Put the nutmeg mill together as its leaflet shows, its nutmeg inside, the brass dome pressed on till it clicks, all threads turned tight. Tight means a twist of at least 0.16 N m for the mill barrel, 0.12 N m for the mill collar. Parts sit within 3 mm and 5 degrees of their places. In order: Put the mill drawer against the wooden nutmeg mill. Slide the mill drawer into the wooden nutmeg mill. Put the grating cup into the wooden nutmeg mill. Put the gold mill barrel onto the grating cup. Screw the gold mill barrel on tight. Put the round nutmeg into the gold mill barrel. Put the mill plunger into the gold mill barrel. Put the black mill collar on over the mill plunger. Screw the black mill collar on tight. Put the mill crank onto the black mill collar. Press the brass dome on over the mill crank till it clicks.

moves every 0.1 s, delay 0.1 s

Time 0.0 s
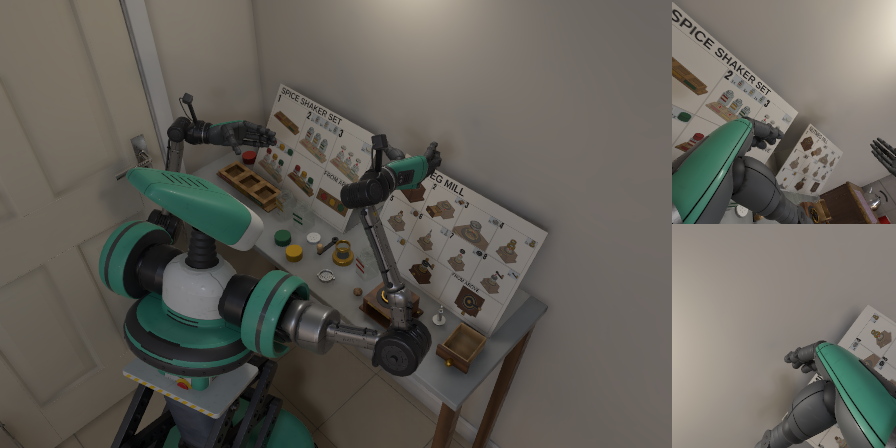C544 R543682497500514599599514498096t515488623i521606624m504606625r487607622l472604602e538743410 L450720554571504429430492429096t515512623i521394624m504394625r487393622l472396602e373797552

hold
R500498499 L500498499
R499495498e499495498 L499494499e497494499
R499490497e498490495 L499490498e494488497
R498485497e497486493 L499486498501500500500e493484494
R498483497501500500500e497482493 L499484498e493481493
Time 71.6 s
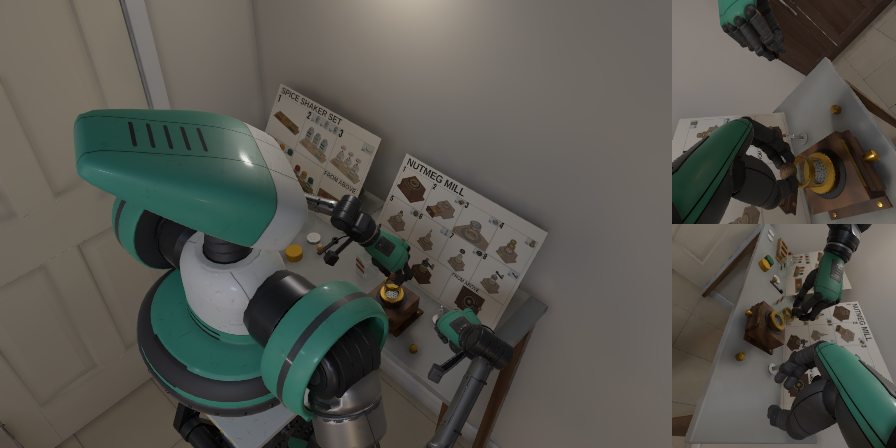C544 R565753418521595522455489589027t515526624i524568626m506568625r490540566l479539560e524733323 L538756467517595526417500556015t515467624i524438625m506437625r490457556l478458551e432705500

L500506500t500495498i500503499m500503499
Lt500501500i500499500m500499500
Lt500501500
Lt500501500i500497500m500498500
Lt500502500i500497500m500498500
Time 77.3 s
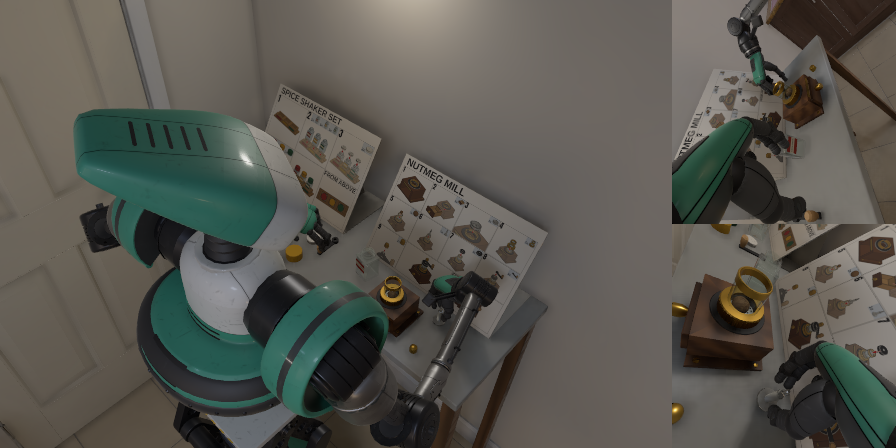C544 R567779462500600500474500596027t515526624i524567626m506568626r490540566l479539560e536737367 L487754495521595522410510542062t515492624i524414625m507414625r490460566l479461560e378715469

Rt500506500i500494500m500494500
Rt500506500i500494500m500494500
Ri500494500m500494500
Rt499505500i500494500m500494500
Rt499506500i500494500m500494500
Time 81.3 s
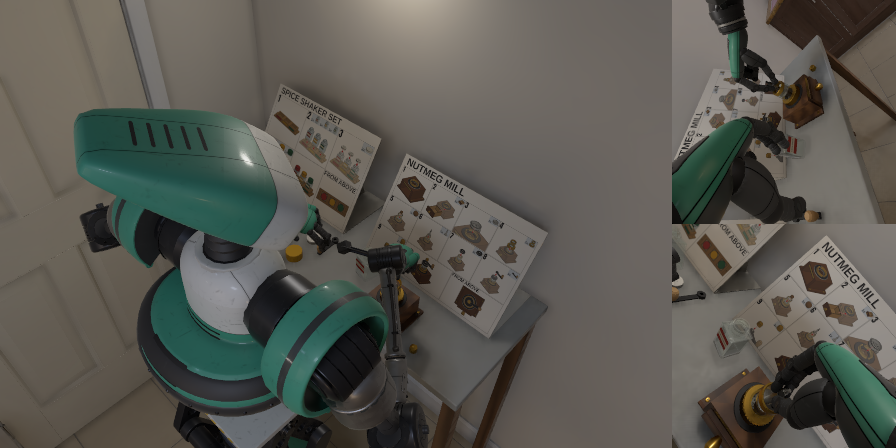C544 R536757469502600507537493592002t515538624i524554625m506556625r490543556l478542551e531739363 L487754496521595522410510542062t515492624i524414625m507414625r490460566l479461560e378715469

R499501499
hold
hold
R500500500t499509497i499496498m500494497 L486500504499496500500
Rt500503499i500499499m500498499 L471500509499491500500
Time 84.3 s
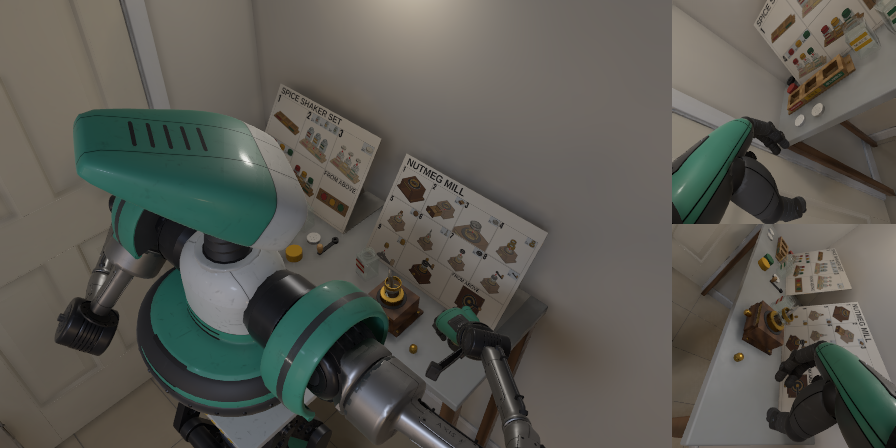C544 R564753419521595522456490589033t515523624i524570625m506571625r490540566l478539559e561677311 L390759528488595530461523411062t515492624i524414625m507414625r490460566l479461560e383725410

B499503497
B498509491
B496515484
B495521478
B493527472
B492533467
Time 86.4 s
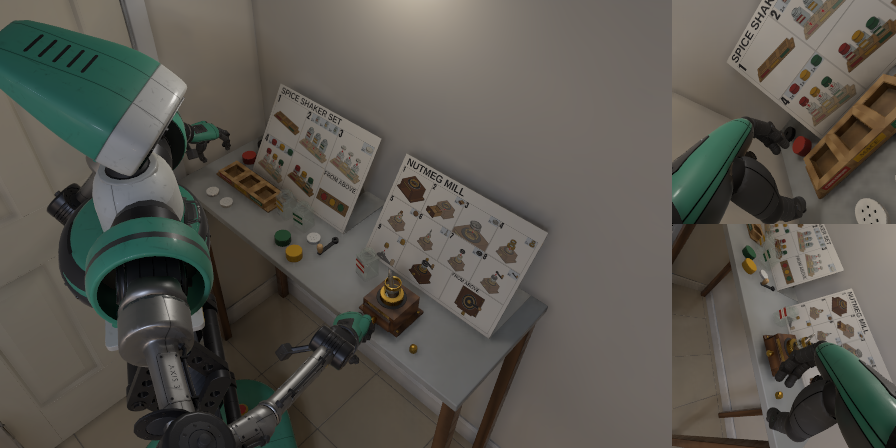C544 R512753417529595509504490599033t515523624i524570625m506571625r490540566l478539559e457677323 L412759597504595532423523441062t515492624i524414625m507414625r490460566l479461560e349725496

B498509491
hold
hold
hold
hold
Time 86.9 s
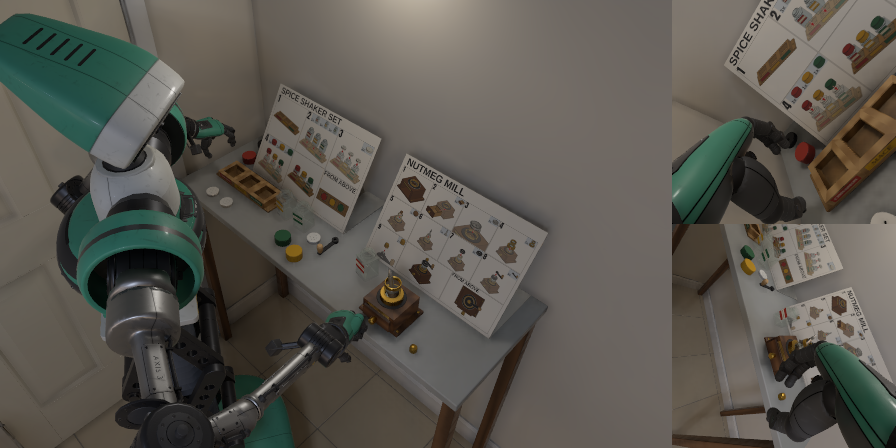C544 R509753417529595508507490599033t515523624i524570625m506571625r490540566l478539559e451677326 L414759600505595532421523443062t515492624i524414625m507414625r490460566l479461560e348724502

hold
hold
hold
hold
L504502508498499500500
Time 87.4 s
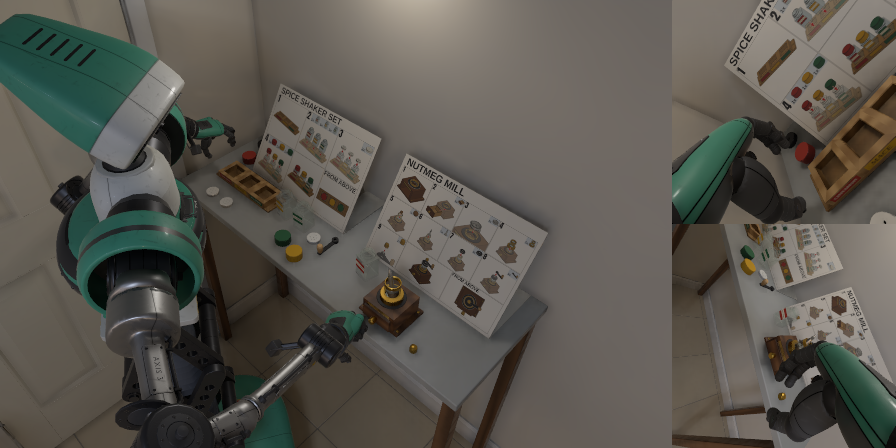C544 R509753417529595508507490599033t515523624i524570625m506571625r490540566l478539559e451677326 L414759600505595532421523443062t515492624i524414625m507414625r490460566l479461560e348725502

L508507519495498501500
L512512531492498501500
L515514539490497501500
L516515542489497501500
L517515541489497501500
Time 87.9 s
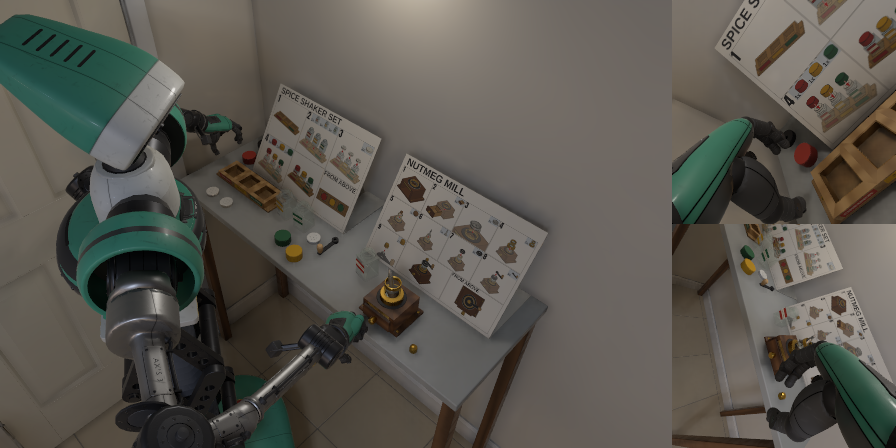C544 R509753417529595508507490599033t515523624i524570625m506571625r490540566l478539559e451677326 L419763611503598521423516438062t515492624i524414625m507414625r490460566l479461560e354727517

L518513538491497501500
L519512535493497501500
L521512532495498501500
L523512530496499501500
L523512529497499501500
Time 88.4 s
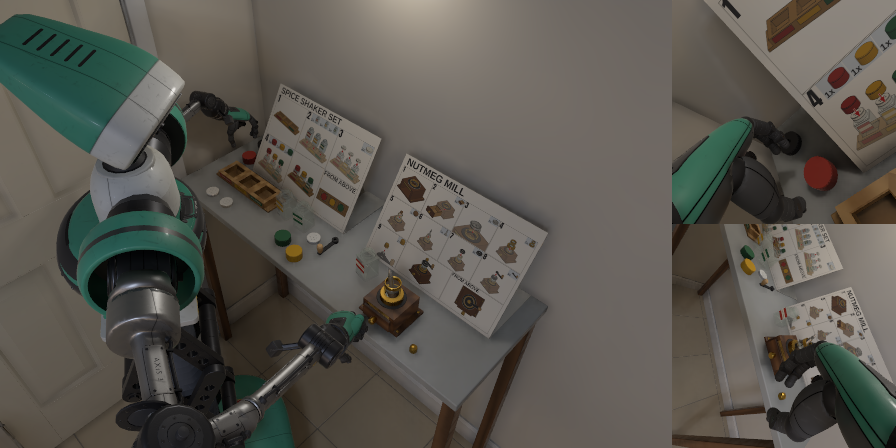C544 R509753417529595508507490599033t515523624i524570625m506571625r490540566l478539559e451677326 L429771631501600505426504433062t515492624i524414625m507414625r490460566l479461560e368725541

L522511528498499501500
L518511523499499500500
L514511516499500500500
L511512511500500500500
L508510508
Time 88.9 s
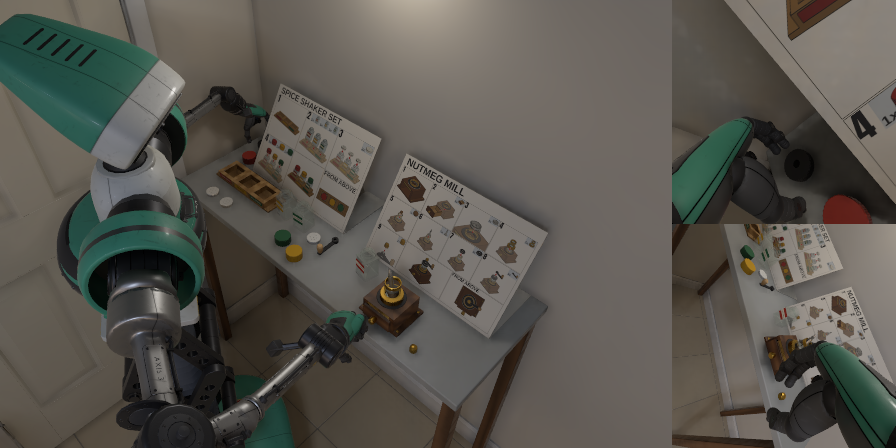C544 R509753417529595508507490599033t515523624i524570625m506571625r490540566l478539559e451677326 L439777644500600499426499432062t515492624i524414625m507414625r490460566l479461560e383720555

L504506504
hold
L500500500
hold
L500502500
L501507501
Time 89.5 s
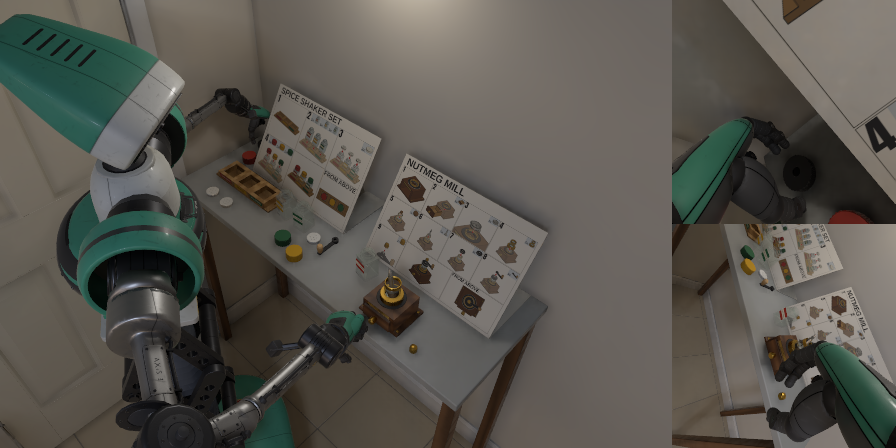C544 R509753417529595508507490599033t515523624i524570625m506571625r490540566l478539559e451677326 L442780646500600500426500432062t515492624i524414625m507414625r490460566l479461560e388719556

L503512502
L503514502
L501514501
L500512501
L501510500m499499500
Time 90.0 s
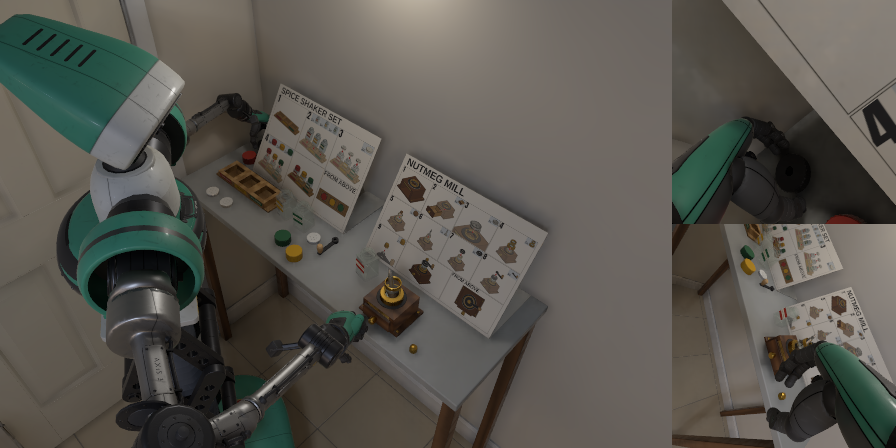C544 R509753417529595508507490599033t515523624i524570625m506571625r490540566l478539559e451677326 L442785647500600500426500432062t515492624i524414625m507415625r490460566l479461560e391719557

L501505500
Lm499498500
Lm500497500
Lt501501500
Lt502501500
L500502500m500496500
L500500501t501497500i500503500m500502500
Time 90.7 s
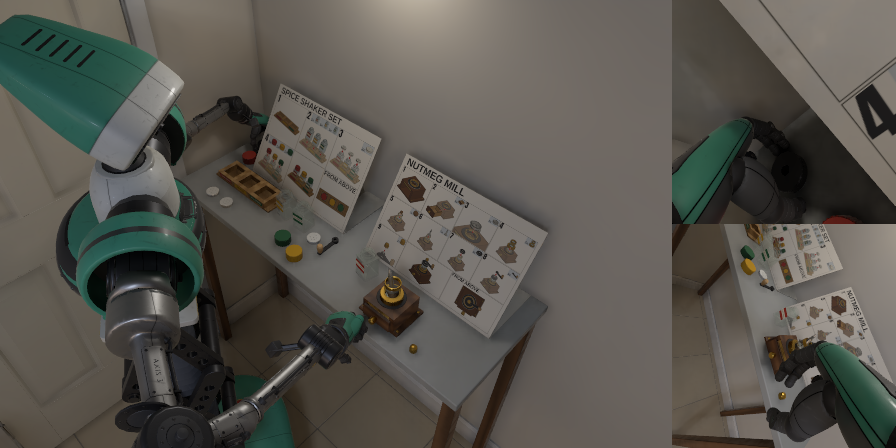C544 R509753417529595508507490599033t515523624i524570625m506571625r490540566l478539559e451677326 L442788647500600501426501432062t514492624i524414625m506416625r490460566l479461560e393719557

Lt501491500i500509500m500508500
Lt500487500i500512500m500512500
L500500500t500488500i500512500m500512500
L500500499t500490500i500507500m500505500
Lt500498500i500501500m500502499
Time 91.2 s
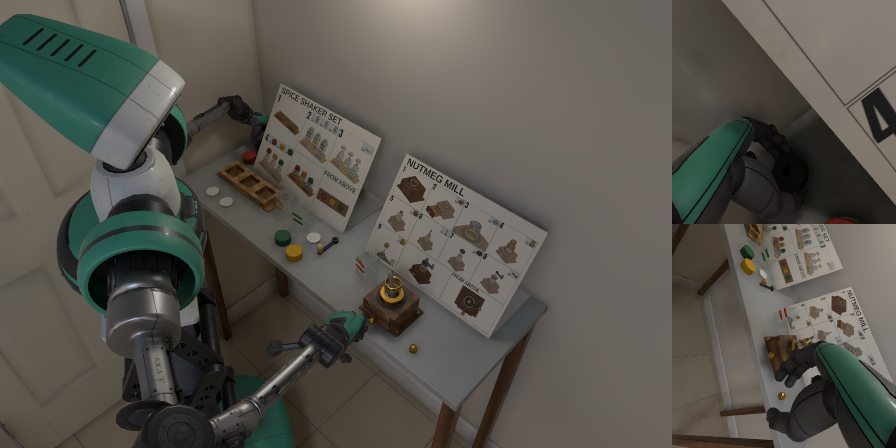C544 R509753417529595508507490599033t515523624i524570625m506571625r490540566l478539559e451677326 L443787647500600500426500432045t515484625i524425626m506424626r490460566l479461560e393719557

Lt501488498i499504499m500506498r500500498l500499498
Lt502480496i499509498m500510497r500500497l501500497
Lt502477495i499511498m500512497l501500497
Lt501476495i499513498m500514497r500500497l501499497
L500499500m500514496r500500497l501499497
L499491499
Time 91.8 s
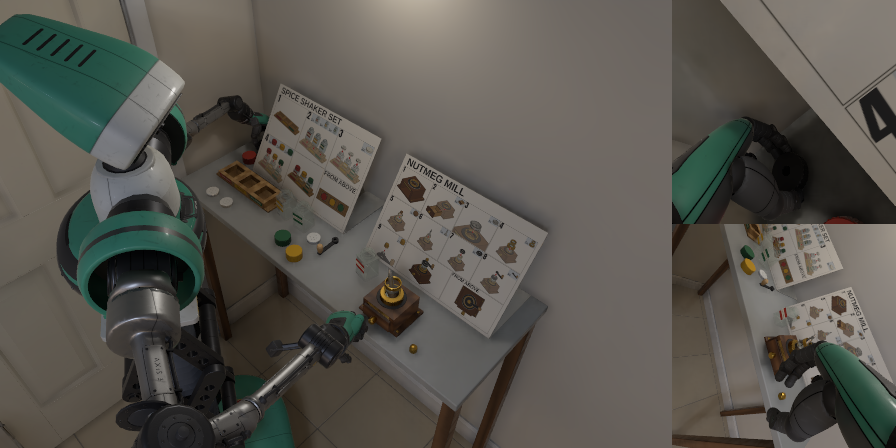C544 R509753417529595508507490599033t515523624i524570625m506571625r490540566l478539559e451677326 L443787647500600500426500432043t516483624i524425625m506425626r490460562l479460556e393719557

L498483498r500500497l500500498
L492477492
L485475484m499513496r500499497l500500498
L480475478
L478475474
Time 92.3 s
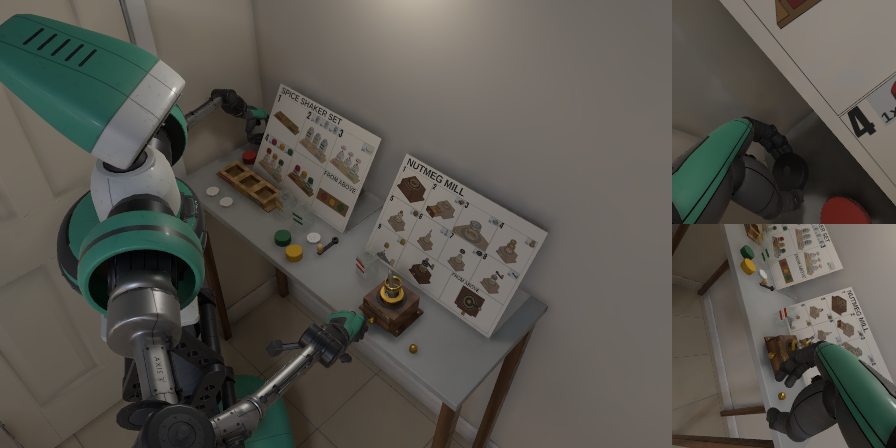C544 R509753417529595508507490599033t515523624i524570625m506571625r490540566l478539559e451677326 L438778642500600501427500432043t515483625i524426626m506425626r490460558l479460553e383720554

L478474468t502476494r499499499l500499499
L478472463
L481473458
L487474455r500499499l500499499
L500479453
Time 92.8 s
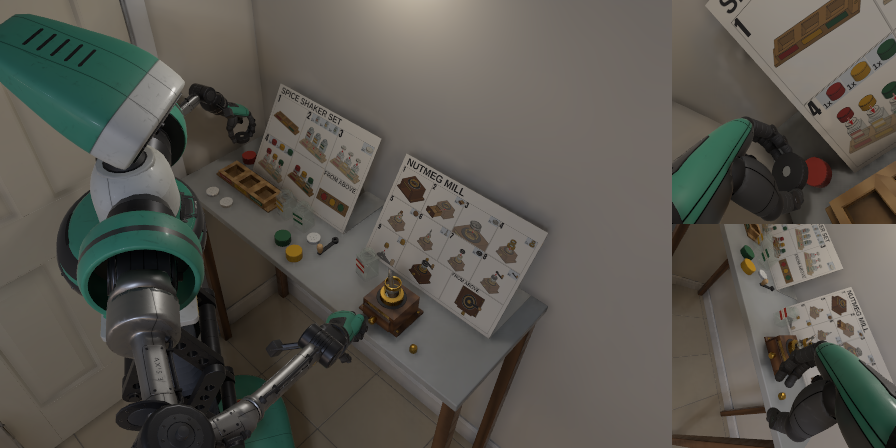C544 R509753417529595508507490599033t515523624i524570625m506571625r490540566l478539559e451677326 L428765626500600501427501432043t515483624i524426626m506425625r490459557l478459552e364723540

L512484452
L523489453
L530493454
L533495455499500499500
L534495456
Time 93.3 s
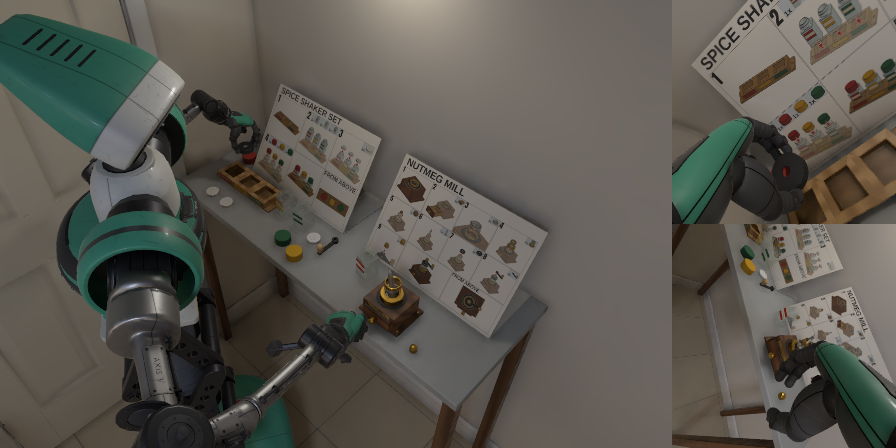C544 R509753417529595508507490599033t515523624i524570625m506571625r490540566l478539559e451677326 L434757601499600501427500432043t515483624i524426626m506425625r490458556l478458551e358727527

L534496456
L533496456
L533496456
L533496456
L533497456
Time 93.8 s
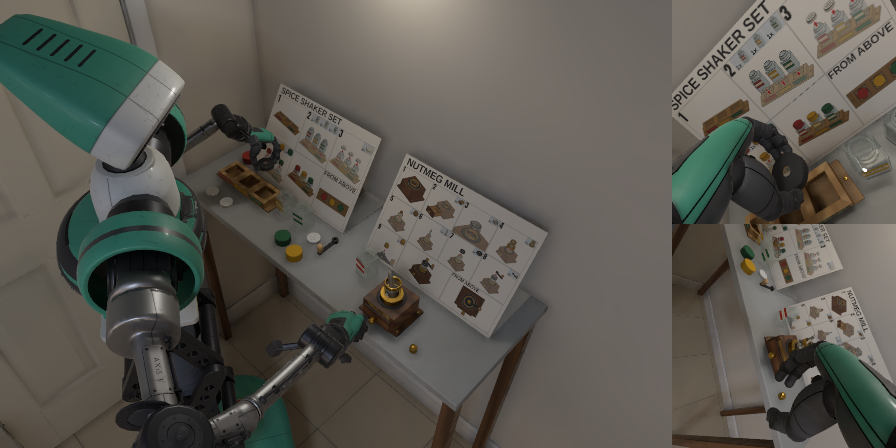C544 R509753417529595508507490599033t515523624i524570625m506571625r490540566l478539559e451677326 L454755575500600501427500432043t515483624i524426626m506425625r490458556l478458551e363731523

L532497456499499500500
L532497456499498500500
L532497456
L532498456500499499500
L532498456500498499500e531510498
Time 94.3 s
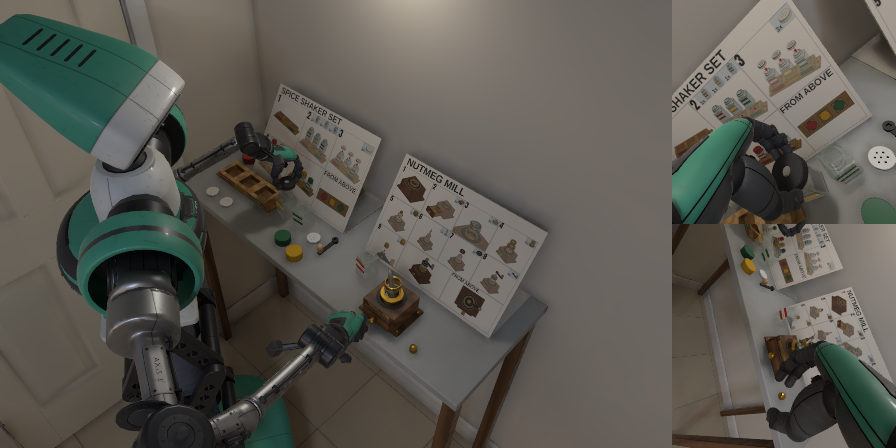C544 R509753417529595508507490599033t515523624i524570625m506571625r490540566l478539559e451677326 L471753552500600500429500430043t515483624i524426626m506425625r490458556l478458551e374737522

L532498456499498500500
L532498457
L530498459499499500500
L526498463
L520498472500499499500
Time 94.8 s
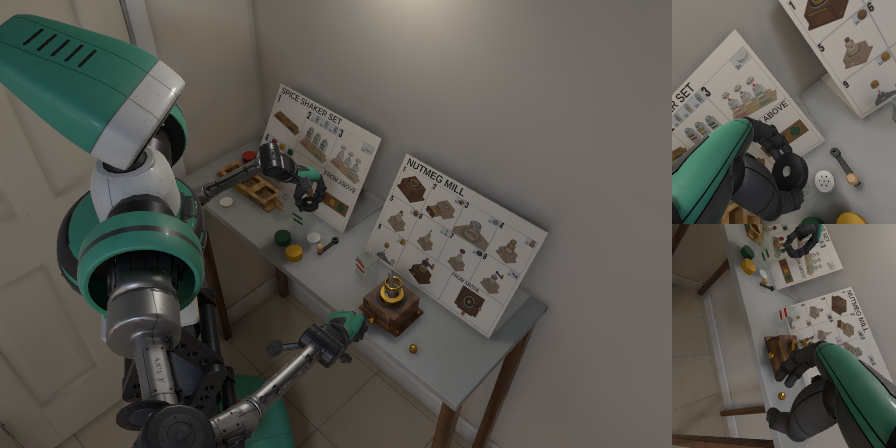C544 R509753417529595508507490599033t515523624i524570625m506571625r490540566l478539559e451676326 L487752529500600500431500428043t515483624i524426626m506425625r490458556l478458551e393742518

L513499482e516500500
L506500492e508498506
hold
hold
hold
